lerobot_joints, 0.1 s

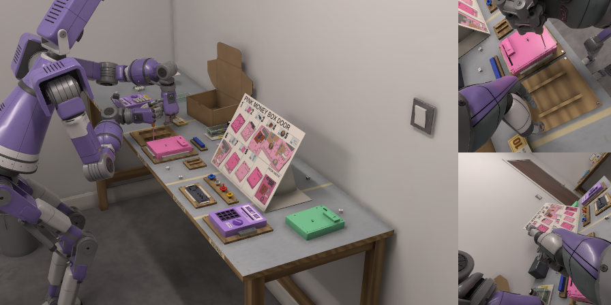R joints 44 9 -59 114 103 88 -24, 501 -32 167, 98 21 3, 20 -98 9, 0, tips 66 95 80, 23 44 59, 5 42 50, -12 41 47. L joints 95 19 -62 81 63 -101 -32, 531 82 68, -5 57 -82, -8 82 57, 18, tips 15 -24 124, 15 -70 125, 7 -43 74, -10 -40 66. Torso joints 374. Base. Camera -324 -2287 1122, 40 81 -44, 90 -44 0
{"right_j1.pos": 43.8, "right_j2.pos": 9.4, "right_j3.pos": -58.8, "right_j4.pos": 113.5, "right_j5.pos": 103.5, "right_j6.pos": 87.9, "right_j7.pos": -24.3, "right_grip.pos": 0, "right_thumb_x.pos": 65.9, "right_thumb_y.pos": 94.6, "right_thumb_z.pos": 80.0, "right_index_x.pos": 22.7, "right_index_y.pos": 43.7, "right_index_z.pos": 58.9, "right_middle_x.pos": 5.4, "right_middle_y.pos": 42.2, "right_middle_z.pos": 50.4, "right_ring_x.pos": -12.5, "right_ring_y.pos": 41.5, "right_ring_z.pos": 47.5, "left_j1.pos": 94.8, "left_j2.pos": 18.6, "left_j3.pos": -62.5, "left_j4.pos": 80.7, "left_j5.pos": 63.2, "left_j6.pos": -101.1, "left_j7.pos": -31.6, "left_grip.pos": 18, "left_thumb_x.pos": 14.8, "left_thumb_y.pos": -23.8, "left_thumb_z.pos": 124.2, "left_index_x.pos": 15.4, "left_index_y.pos": -69.6, "left_index_z.pos": 125.4, "left_middle_x.pos": 6.5, "left_middle_y.pos": -43.3, "left_middle_z.pos": 74.4, "left_ring_x.pos": -9.9, "left_ring_y.pos": -39.9, "left_ring_z.pos": 66.2, "t1.pos": 374.4, "forward.pos": 0.0, "left.pos": 0.0, "turn_left.pos": 0.0}

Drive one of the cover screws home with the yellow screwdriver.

{"right_j1.pos": 44.7, "right_j2.pos": 26.8, "right_j3.pos": -61.8, "right_j4.pos": 125.3, "right_j5.pos": 117.3, "right_j6.pos": 67.6, "right_j7.pos": -18.0, "right_grip.pos": 0, "right_thumb_x.pos": 64.7, "right_thumb_y.pos": 95.4, "right_thumb_z.pos": 79.9, "right_index_x.pos": 23.2, "right_index_y.pos": 47.9, "right_index_z.pos": 56.3, "right_middle_x.pos": 5.1, "right_middle_y.pos": 46.6, "right_middle_z.pos": 52.2, "right_ring_x.pos": -12.6, "right_ring_y.pos": 44.1, "right_ring_z.pos": 46.7, "left_j1.pos": 94.7, "left_j2.pos": 18.6, "left_j3.pos": -62.5, "left_j4.pos": 80.6, "left_j5.pos": 63.2, "left_j6.pos": -101.1, "left_j7.pos": -31.6, "left_grip.pos": 19, "left_thumb_x.pos": 14.7, "left_thumb_y.pos": -23.7, "left_thumb_z.pos": 124.2, "left_index_x.pos": 15.4, "left_index_y.pos": -68.7, "left_index_z.pos": 125.4, "left_middle_x.pos": 6.5, "left_middle_y.pos": -43.4, "left_middle_z.pos": 74.5, "left_ring_x.pos": -9.9, "left_ring_y.pos": -40.0, "left_ring_z.pos": 65.5, "t1.pos": 374.2, "forward.pos": 0.2, "left.pos": -0.1, "turn_left.pos": 0.0}
